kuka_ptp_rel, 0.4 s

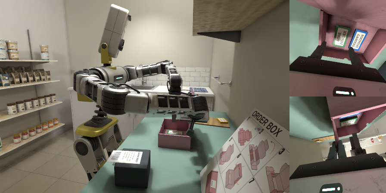R joints 83 38 -91 70 -39 66 -80, 520 -83 135, -12 81 -57, -99 -13 2, 7. L joints 102 21 -107 98 -81 76 -101, 425 46 99, 0 -1 -100, 8 -100 1, 71. Torso joints 448. Base. Camera 539 -848 405, -30 93 -20, 95 31 0

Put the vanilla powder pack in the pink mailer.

R: PTP_REL {A1 -0.05, A2 0.11, A3 0.02, A4 0.08, A5 0.01, A6 -0.02, A7 -0.07}
R: GRIP(0.0)
L: PTP_REL {A1 4.35, A2 19.95, A3 -2.56, A4 15.64, A5 -8.83, A6 -0.12, A7 -1.49}
L: GRIP(98.1)
